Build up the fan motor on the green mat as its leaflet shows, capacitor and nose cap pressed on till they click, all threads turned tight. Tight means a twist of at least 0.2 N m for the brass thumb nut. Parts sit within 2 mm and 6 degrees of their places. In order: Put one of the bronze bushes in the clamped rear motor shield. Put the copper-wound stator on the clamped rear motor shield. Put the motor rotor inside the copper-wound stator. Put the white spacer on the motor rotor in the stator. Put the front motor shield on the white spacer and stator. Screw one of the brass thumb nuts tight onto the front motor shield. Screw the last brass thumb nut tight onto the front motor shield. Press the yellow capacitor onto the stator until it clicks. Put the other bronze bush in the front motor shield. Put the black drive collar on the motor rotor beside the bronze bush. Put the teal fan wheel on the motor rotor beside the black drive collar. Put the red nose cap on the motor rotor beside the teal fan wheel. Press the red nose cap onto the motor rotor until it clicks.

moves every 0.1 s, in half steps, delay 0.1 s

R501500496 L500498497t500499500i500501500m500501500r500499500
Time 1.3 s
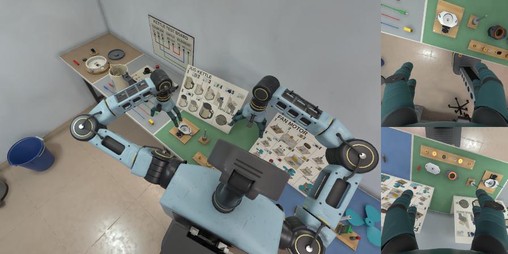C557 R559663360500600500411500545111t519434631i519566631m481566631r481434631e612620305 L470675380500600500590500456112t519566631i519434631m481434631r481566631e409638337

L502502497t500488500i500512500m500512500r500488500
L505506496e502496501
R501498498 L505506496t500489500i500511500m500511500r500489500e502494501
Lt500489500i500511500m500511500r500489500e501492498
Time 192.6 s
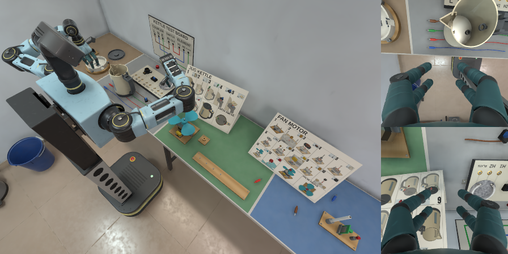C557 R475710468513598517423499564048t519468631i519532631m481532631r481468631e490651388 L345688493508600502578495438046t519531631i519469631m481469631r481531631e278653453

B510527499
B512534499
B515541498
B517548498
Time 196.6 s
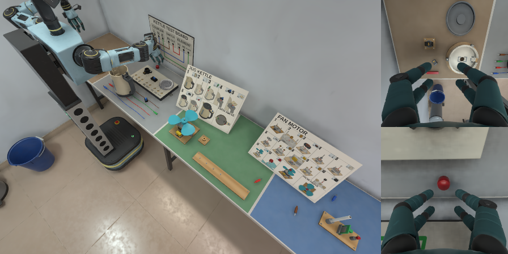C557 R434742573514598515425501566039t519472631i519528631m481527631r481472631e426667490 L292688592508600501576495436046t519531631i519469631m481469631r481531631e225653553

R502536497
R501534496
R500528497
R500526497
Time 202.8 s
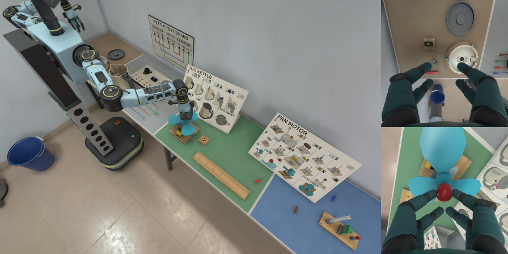C557 R496714411520598497519499598024t519480631i519521631m481510628r481491628e413654388 L292688592508600502576495436046t519531631i519469631m481469631r481531631e225652553

hold
hold
R497498500
R496498502
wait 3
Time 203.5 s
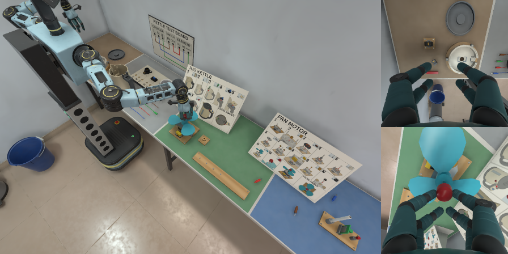C557 R496714411520598497519500598024t519480631i519521631m481510628r481491628e413654388 L292688592508600502576495436046t519531631i519469631m481469631r481531631e225652553

R496510499
R493518500
R493522500
R496522499
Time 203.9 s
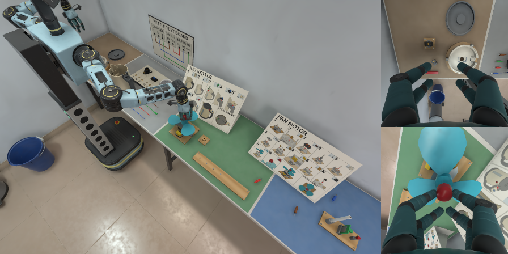C557 R495717411520598497519500598024t519480631i519521631m481510628r481491628e413654388 L292688592508600502576495436046t519531631i519469631m481469631r481531631e225652553

R498520499
R498518499
R497512500
hold
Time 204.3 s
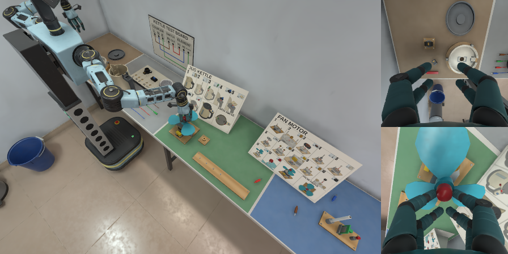C557 R495720411520598497519500598024t519480631i519521631m481510628r481491628e413654388 L292688592508600502576495436046t519531631i519469631m481469631r481531631e225652553

hold
hold
Rt500505499i500492497
Rt500502500i500497499
Rt500499500i500501500m500501500r500499500
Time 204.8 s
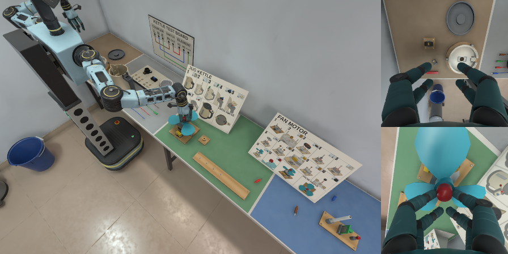C557 R495720411520598497519500598025t519479631i519521631m481510628r481491628e413654388 L292688592508600502576495436046t519531631i519469631m481469631r481531631e225652553

Rt500497500i500503500m500503500r500497500
Rt500495499i500505500m500506500r500494500
Rt500494500i500506500m500511502r500488502
Rt500497500i500503500m500511502r500488502
Rm500510502r500490502
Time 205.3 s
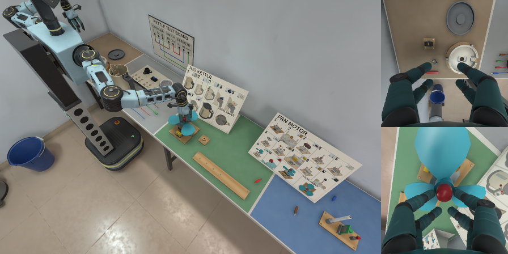C557 R495720411520598497519500598036t519474631i519526631m481517629r481483629e413654388 L292688592508600502576495436046t519531631i519469631m481469631r481531631e225652553

Rm500506502r500493502
Rm500504501
R498496499
R498484499
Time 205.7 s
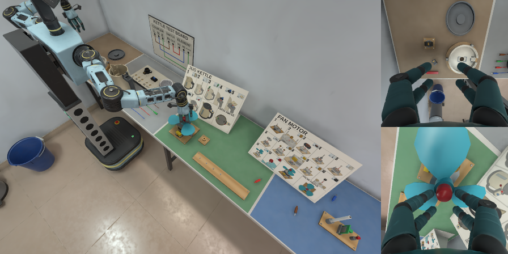C557 R495720411520598497519500598037t519474631i519527631m481525631r481475631e413654388 L292688592508600502576495436046t519531631i519469631m481469631r481531631e225652553

R498470499
R498464499
R497468500
R497480500
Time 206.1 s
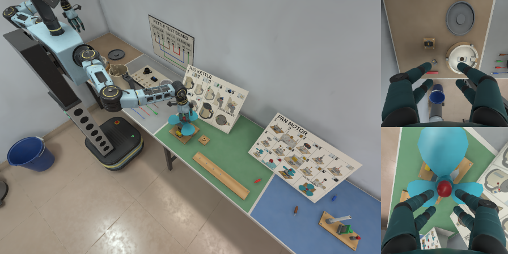C557 R495716411520598497519500598037t519474631i519527631m481526631r481475631e412653388 L292688592508600502576495436046t519531631i519469631m481469631r481531631e225652553

hold
hold
hold
Rt500504500i500495500m500496500r500505500
hold
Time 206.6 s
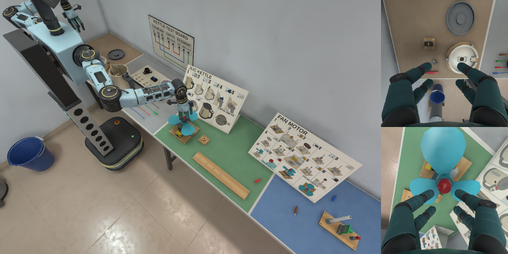C557 R495714411520598497519500598035t519474631i519526631m481525631r481475631e412653388 L292688592508600502576495436046t519531631i519469631m481469631r481531631e225652553

Rt500504500i500495500m500496500r500505500
Rt500504500i500495500m500496500r500505500
Rt500504500i500495500m500496500r500505500
Rt500504500i500495500m500496500r500505500
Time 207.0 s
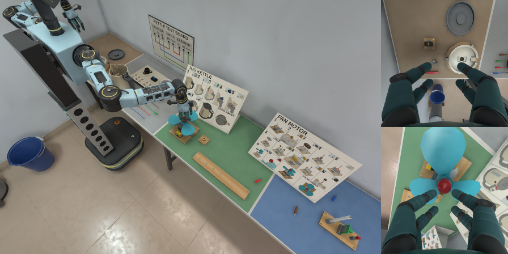C557 R495714411520598497519500598023t519480631i519520631m481520631r481481631e412653388 L292688592508600502576495436046t519531631i519469631m481469631r481531631e225652553

Rt500504500i500495500m500496500r500505500
Rt500504500i500495500m500496500r500505500
Rt500504500i500495500m500496500r500505500
Rt500504500i500495500m500496500r500504500
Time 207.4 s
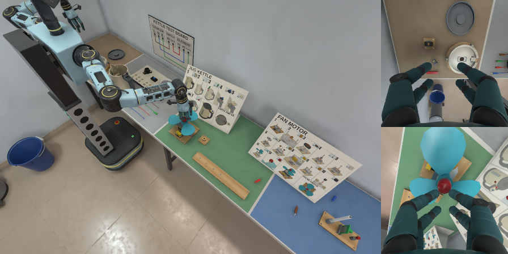C557 R495714411520598497519500598013t519485631i519514631m481516631r481487631e412653388 L292688592508600502576495436046t519531631i519469631m481469631r481531631e225652553

Rt500504500i500496500m500496500r500503500
Rt500504500m500496500
Rt500502499i500496498m500496498r500505498
Rt500509496i500485493m500486494r500516493
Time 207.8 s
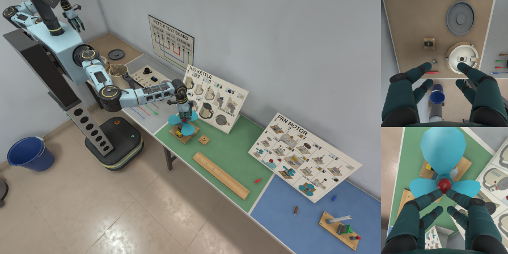C557 R495714411520598497519500598005t519489631i519510631m481511630r481490631e412653388 L292688592508600502576495436046t519531631i519469631m481469631r481531631e225652553

Rt500502499i500495498m500496498r500505498
R500506500t500507497i500489495m500489495r500511495
R500514500t500507497i500490495m500488495r500511494
R498516499t500501500i500499500m500498500r500502499
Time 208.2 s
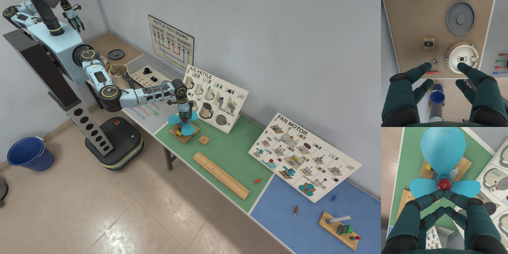C557 R495715411520598497519500598000t519492629i519504628m481507629r481495629e412653388 L292688592508600502576495436046t519531631i519469631m481469631r481531631e225652553

R498514499t500499501i500502501m500500501r500499500
R498516499t500503500i500496499m500494498r500506498
R501520498t500509496i500489495m500487493r500513493
Rm500486493r500514493
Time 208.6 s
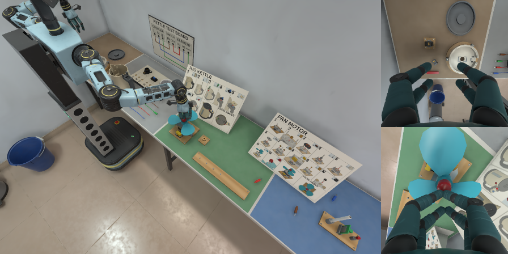C557 R494716411520598497519500598000t519491630i519504628m481507629r481495629e413653388 L292688592509600501576494436046t519531631i519469631m481469631r481531631e225652553

Rm500488494r500512494
Rt500508497i500491496r500511494
Rt500509497i500490496m500487494r500512494
Rt500509496i500489495m500486493r500513493
Rm500487493
R504506498t500503499i500497499m500494497r500505497
R502498497t500491501i500511503m500508501r500490501
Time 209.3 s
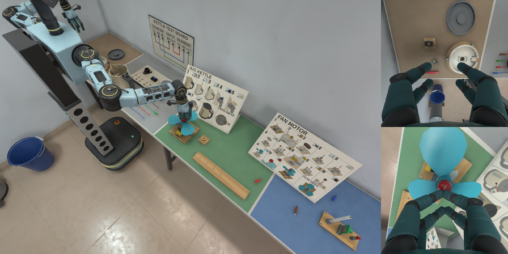C557 R494716411519598497519500598000t518492629i519503627m481507629r481495629e413653388 L292688592509600501576494436046t519531631i519469631m481469631r481531631e225652553

R502496497t500483502i500522504m500518502r500480502
R501496498t500484502i500524504m500518502r500480502
R499498502i500524503m500514501
R499500502i500511501
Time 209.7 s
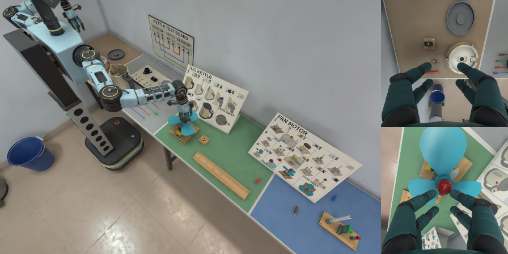C557 R495716411520598497519500598032t518475631i519524631m481523631r481477631e412653388 L292688592508600502576495436046t519531631i519469631m481469631r481531631e225653553

R497502500i500503500m500503500
R498506499i500498500
R498510499
R498512499
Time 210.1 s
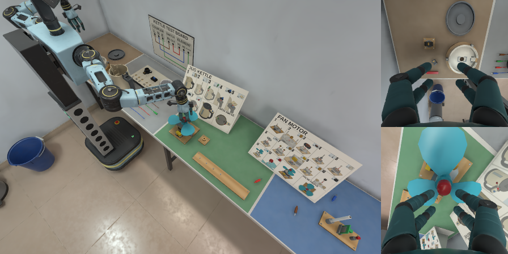C557 R495717411520598497519500598036t518474631i519527631m481526631r481474631e412653388 L292688592508600502576495436046t519531631i519469631m481469631r481531631e225652553

R497514500
R497516500
R499516502
R500514500
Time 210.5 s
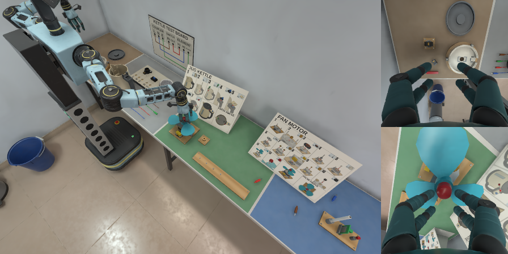C557 R495719411520598497519500598035t518474631i519526631m481526631r481474631e413653388 L292688592508600502576495436046t519531631i519469631m481469631r481531631e225652553

hold
hold
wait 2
Rt500506500i500495500m500495500r500505500
hold
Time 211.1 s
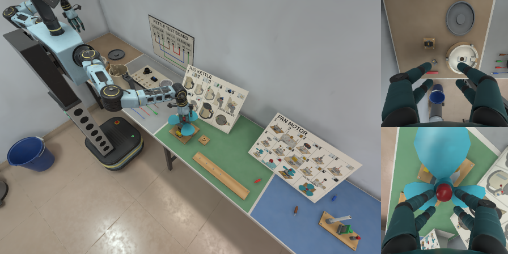C557 R495721411520598497519500598035t518474631i519526631m481526631r481474631e413653388 L292688592508600502576495436046t519531631i519469631m481469631r481531631e225652553

Rt500506500i500495500r500505500
Rt500504500i500495500m500495500r500505500
Rt500503499i500496499m500497499r500503499
Rt500506498i500491497m500493498r500507498
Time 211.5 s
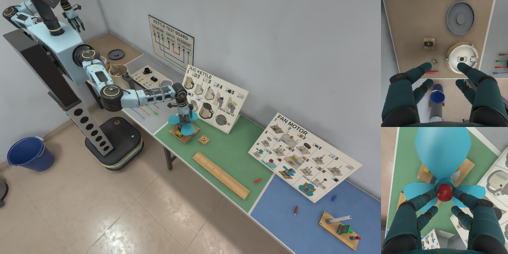C557 R495720411520598497519500598026t518480632i519522632m481520631r481480631e413653388 L292688592508600502576495436046t519531631i519469631m481469631r481531631e225652553

Rt500509496i500486495m500489496r500511496
hold
R497496500t500510497i500485496m500492498r500508498
R498492503m500496499r500504499
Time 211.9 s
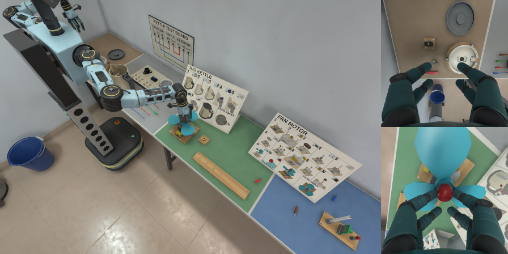C557 R495721411520598497519500598024t518481631i519521631m481510628r481490628e413653388 L293688592508600502576495436046t519531631i519469631m481469631r481531631e225652553

R498490503
hold
Rt500508498i500488496m500502501r500498501
Rt500506499i500490497m500505502r500495502
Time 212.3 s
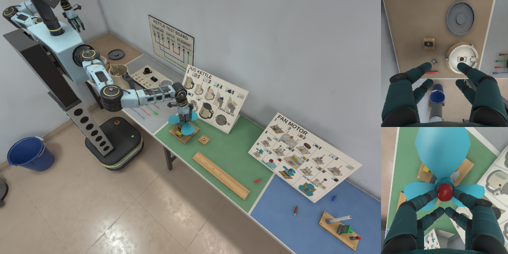C557 R495720411520598497519500598023t518481631i519521632m481508627r481492627e413653388 L293688592508600502576495436046t519531631i519469631m481469631r481531631e225652553

Rt500505499i500492497m500506502r500494502
Rt500504499i500494498m500507502r500494502
Rt500504499i500495499r500494502
Rt500503499m500504501
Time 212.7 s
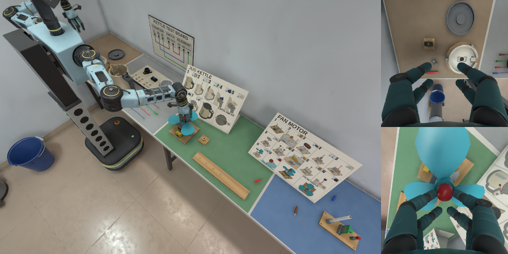C557 R495720411520598497519500598025t518480632i519521632m481514629r481486629e413653388 L293688592508600502576495436046t519531631i519469631m481469631r481531631e225652553

R497498500t500502499i500497499m500501500r500499500
R498502499t500501500i500499500m500498500r500503499
R497504498t500498500i500502500m500500499r500501499
Rt500496500i500504500m500502500r500498500
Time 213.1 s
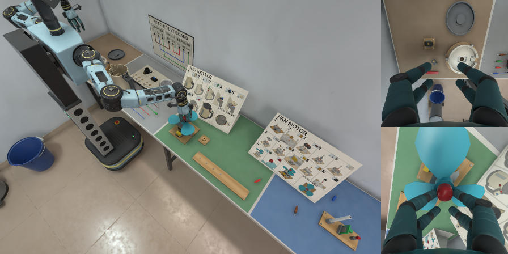C557 R495720411520598497519500598026t518480632i519522632m481515630r481485630e413653388 L293688592508600502576495436046t519531631i519469631m481469631r481531631e225652553

Rt500493499i500507499m500507500r500492500
Ri500504499m500508501r500491501
Rt500497499i500501499m500508501r500492501
Rr500495501
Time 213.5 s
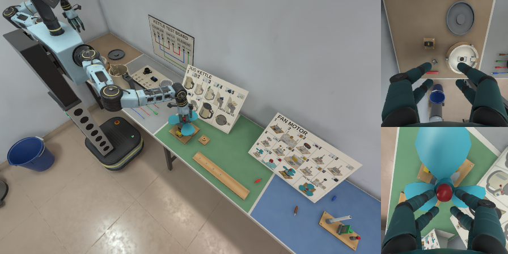C557 R495720411520598497519500598038t518473631i519528631m481521630r481478630e413653388 L292688592508600502576495436046t519531631i519469631m481469631r481531631e225652553

Rt500501500r500497501
Ri500499500m500502501
R500484500t500489500i500511500m500513501r500487500
R500456500r500487500e497504498
